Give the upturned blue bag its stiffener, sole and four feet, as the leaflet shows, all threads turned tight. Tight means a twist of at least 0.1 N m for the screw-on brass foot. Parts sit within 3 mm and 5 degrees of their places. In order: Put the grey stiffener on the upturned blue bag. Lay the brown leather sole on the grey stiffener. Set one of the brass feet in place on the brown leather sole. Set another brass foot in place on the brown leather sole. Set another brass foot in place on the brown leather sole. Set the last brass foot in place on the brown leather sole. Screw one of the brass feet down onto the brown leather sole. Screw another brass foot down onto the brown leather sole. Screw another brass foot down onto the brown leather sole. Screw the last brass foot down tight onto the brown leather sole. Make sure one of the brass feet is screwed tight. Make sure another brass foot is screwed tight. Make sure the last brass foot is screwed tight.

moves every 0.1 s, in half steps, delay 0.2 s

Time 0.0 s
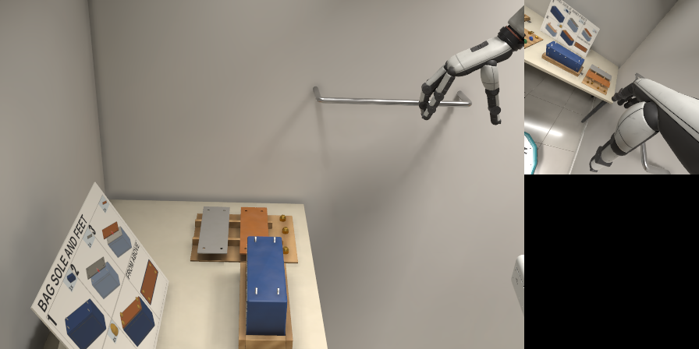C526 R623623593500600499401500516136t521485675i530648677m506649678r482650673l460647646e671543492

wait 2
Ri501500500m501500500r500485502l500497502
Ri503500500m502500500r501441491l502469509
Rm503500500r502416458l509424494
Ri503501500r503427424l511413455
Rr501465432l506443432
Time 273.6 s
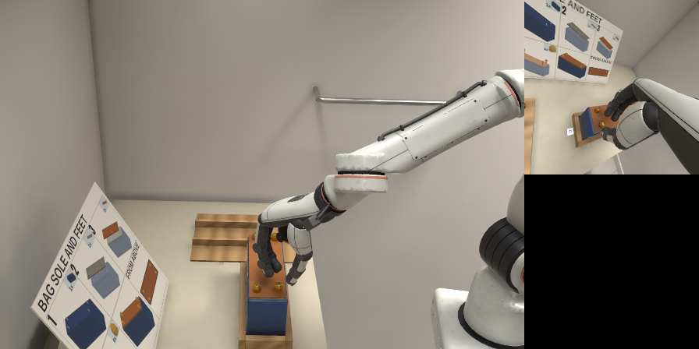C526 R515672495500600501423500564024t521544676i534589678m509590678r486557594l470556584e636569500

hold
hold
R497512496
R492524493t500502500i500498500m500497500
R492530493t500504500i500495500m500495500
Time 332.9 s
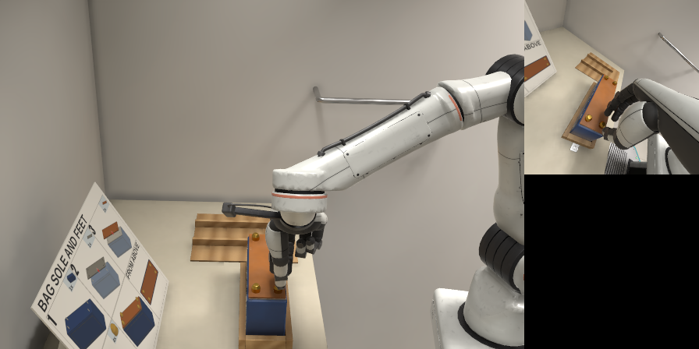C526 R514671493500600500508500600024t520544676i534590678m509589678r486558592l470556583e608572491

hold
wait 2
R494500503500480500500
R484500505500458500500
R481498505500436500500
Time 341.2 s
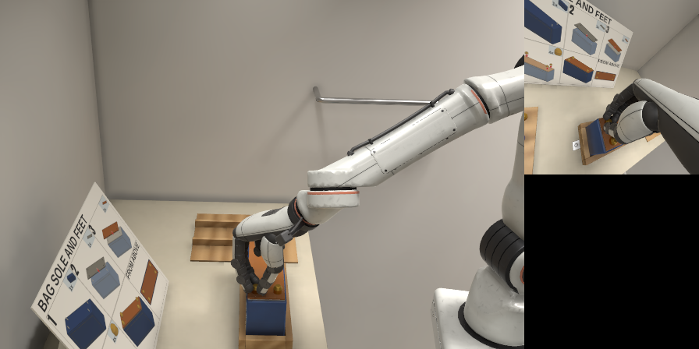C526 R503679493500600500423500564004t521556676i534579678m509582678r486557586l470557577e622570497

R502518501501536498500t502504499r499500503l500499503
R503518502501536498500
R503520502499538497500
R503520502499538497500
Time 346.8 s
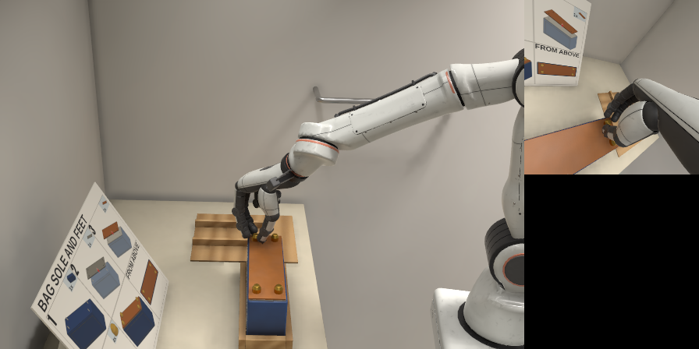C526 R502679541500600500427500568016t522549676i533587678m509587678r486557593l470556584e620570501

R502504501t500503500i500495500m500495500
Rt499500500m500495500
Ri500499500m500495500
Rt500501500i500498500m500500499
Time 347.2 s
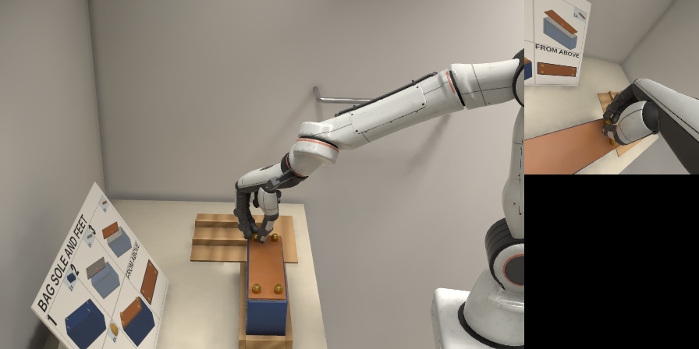C526 R502679541500600500427500568009t522551677i534581679m509581678r486557594l470556584e620570501

Rt501507498i499496499m500499499r500500498l501500499
Rr500500497l501500498
Rt501508498i499496498m500497499r500500497l500500497
Rr500500497
hold
R503506499500502500500
R503508499500516500500
R502510501500528500500
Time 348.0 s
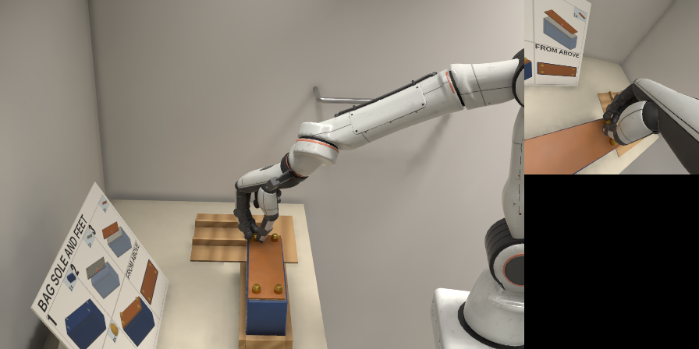C526 R502679541500600500427500568007t522552676i534580678m509580677r486557590l469556581e620570501

R502512501500534500500
R502514501500536500500
R502516501501538498500
R502520501501538498500
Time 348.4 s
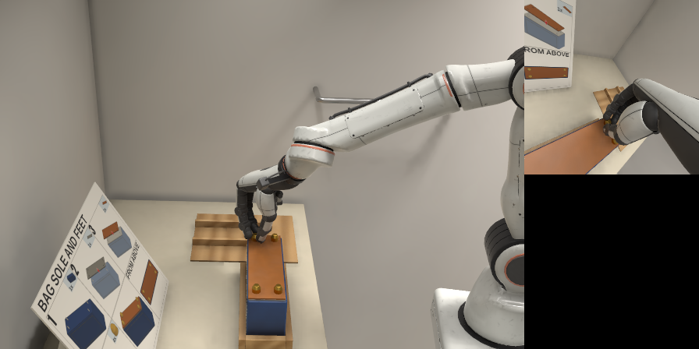C526 R502679541499600500440500580006t520552676i534580678m509580678r486557590l469556581e618570501

R503520499501536498500
R503518499501536498500
R502518501501536498500
R503518499501536498500
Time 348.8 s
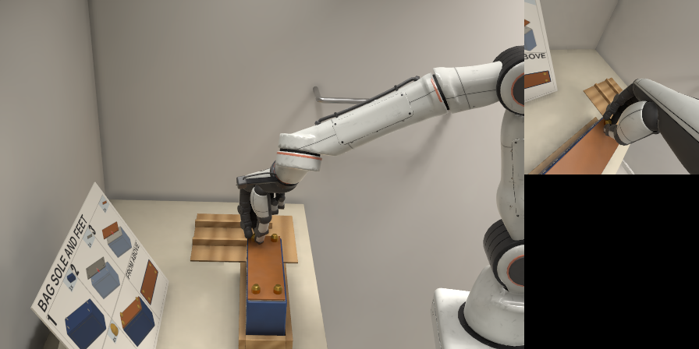C526 R502679541499600500463500593006t519553676i534580678m509580677r486557590l469556581e612571501

R504516500499536497500
R504516500499534497500
R504516500499522497500
hold
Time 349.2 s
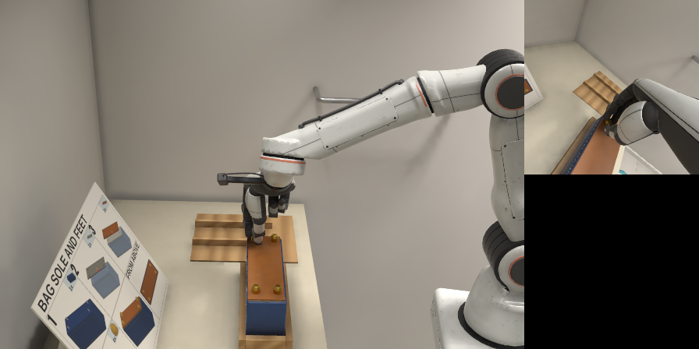C526 R501679541499600500489500599006t518553676i534580678m509581678r486557590l469556581e605573501

R504516500
R504516500501502498500
hold
hold
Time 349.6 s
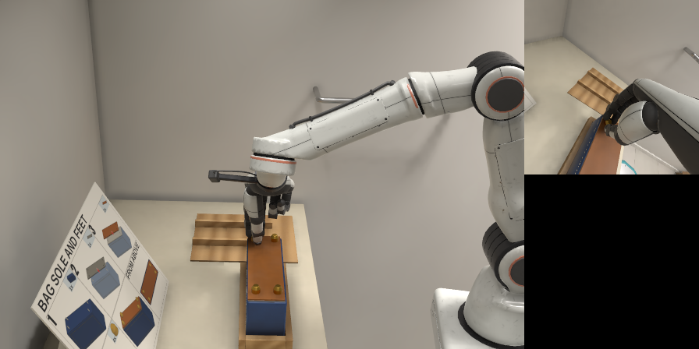C526 R501679541500600500498500600006t517553676i534579678m509581678r486557590l469556581e602574501

R504516500500518500500
R504516500500534500500
R504516500499526497500
R504516500499510497500
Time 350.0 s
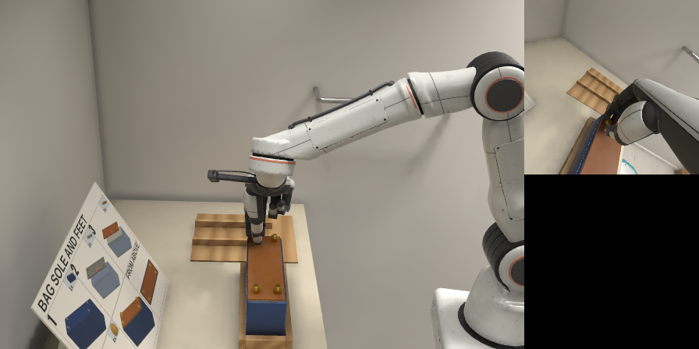C526 R501679541500600500499500600006t517553676i534579678m509581678r486557590l469556581e601574501

hold
hold
R503504499t503502500i500498500m500498500
R502492501501496498500t499500500i500499500m500500501
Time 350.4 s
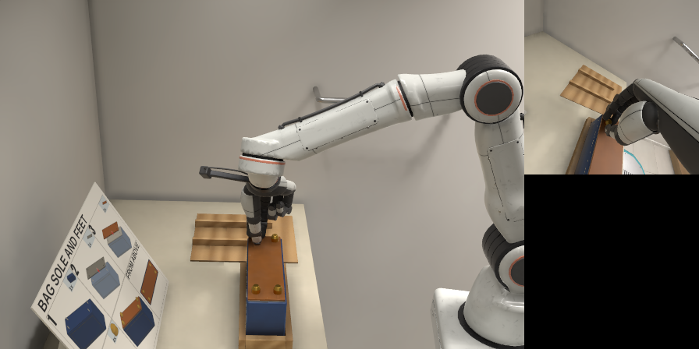C526 R501679541499600500514500599005t516553676i534579678m509581678r486557590l469556581e598575501

R502490501500464500500t500499500i500501500m500501500
R502492501500428500500t500499499i500502499m500502499
R504494500500412500500t500498500i500503500m500503499
R506496501500414500500t500497500i500504500m500503500
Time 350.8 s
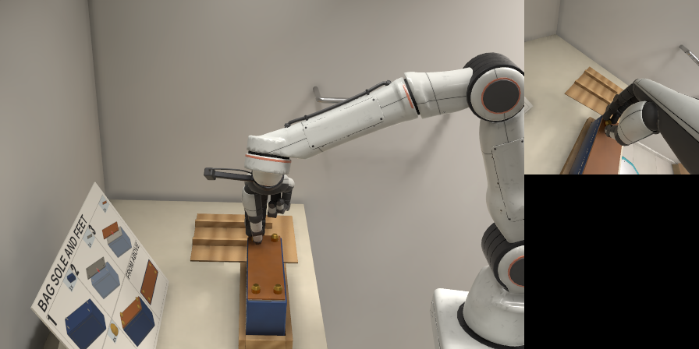C526 R501678541500600500496500600008t515551676i534579678m509582678r486557590l469556581e601574501

R506496501501422503500t502495500i500506500m500504500r500500502l500500501
R504496500501430503500t504496500i500505500r500500503l501500502
R503502502499452502500t505497501
R503508504t504500501i500501501m500499500r500500503l501500502
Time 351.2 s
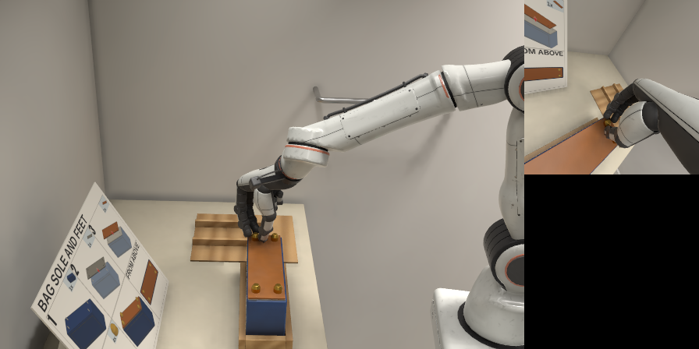C526 R502678541501600500438500578016t516548676i534584677m509586678r486557590l469556582e617570501

R503508502t503504501i500497501m500495500
R502508501t502505500i500496500l500500501
Rt501505500i500494500m500495500
Rt501506500i500498500m500495500
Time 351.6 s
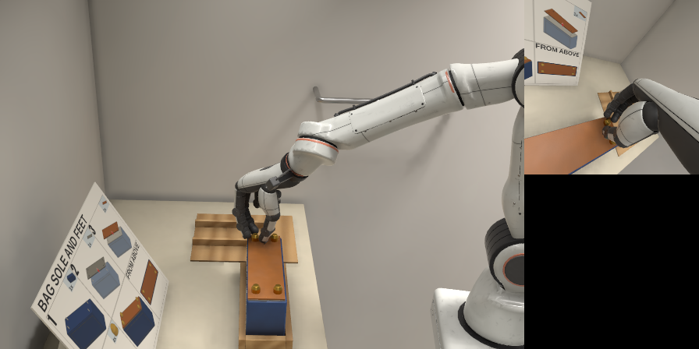C526 R502679541501600500427501568016t520548677i534585678m509584678r486557594l470556584e620570501

R502506501502500501500m500495500
Rt501506500m499500500
Rt501503499i499497499m500498499
Rt502515495i498491497m499493496r500500497l501500498
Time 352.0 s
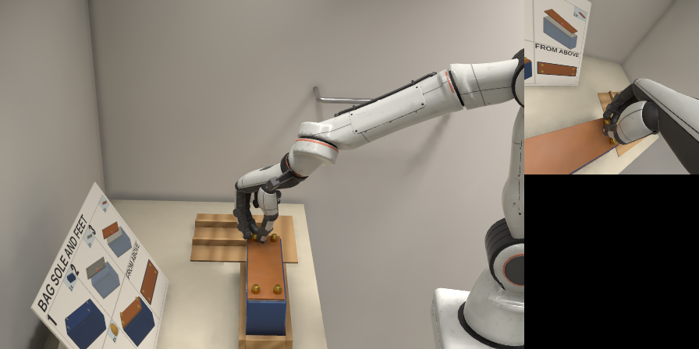C526 R502679541500600500427500568009t520551677i534583679m509580679r486557594l470556584e620570501

R502506501t504526490i497485495m499486494r500500496l501500496
Rt505533486i496482493m499484492r500500496
Rt504528489i497484494m500490495r500500496l501501496
Rt503523492i497486495m500498500r500500496l501501496
Rt502516494i497487495m500505503r500500496
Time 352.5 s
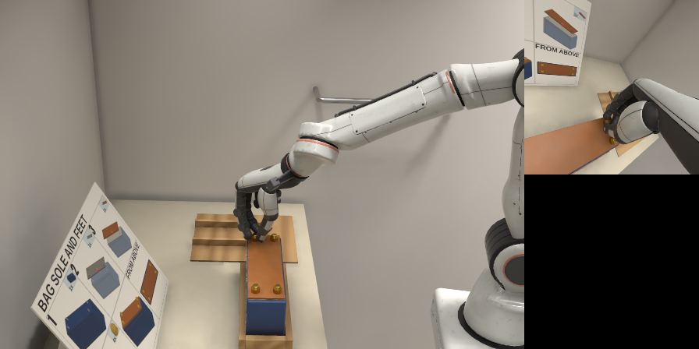C526 R502679541500600500427500568001t521555676i534582678m508572675r486557590l470556581e620570501

Rt502511496i497490496m501507504r500501497l500501497
R502510501500512500500t502506498i498492497m501510505r499502498l500501499
R502512501498526499500t502504499i499493498r499502500l500500501
R499514502498534499500r499501502l500499503
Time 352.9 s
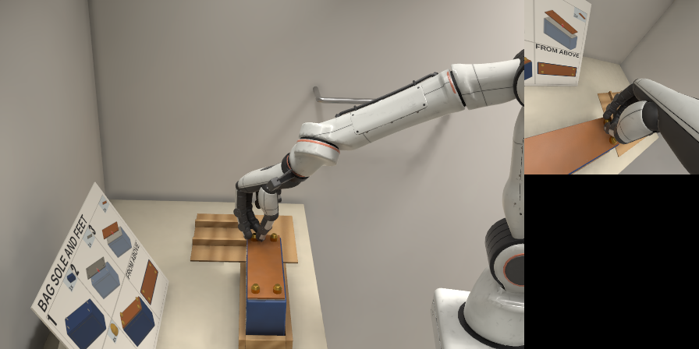C526 R502679541500600500427500568000t520556676i534582678m508569673r486557586l470557577e621570501

R499516502500536500500i498493498r500500503
R500518500500536500500t502505499i498496499m501506503l501499502
R500520500499536497500
R500520500499536497500r500500501l501500501
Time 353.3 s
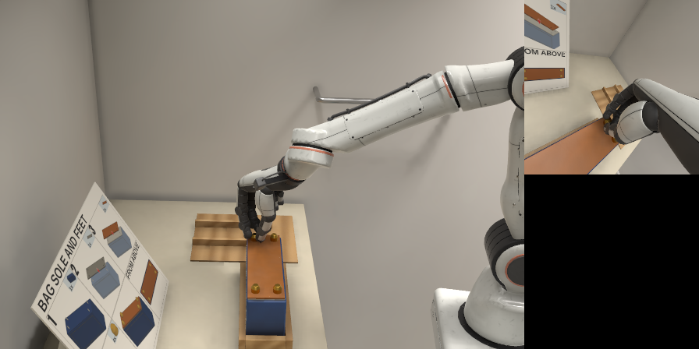C526 R502679541499600500444499583000t519555676i535581678m508570673r486558587l469557579e617570501

R500520500499536497500
R500520500498538499500
R500520500498538499500
R500520500499536497500
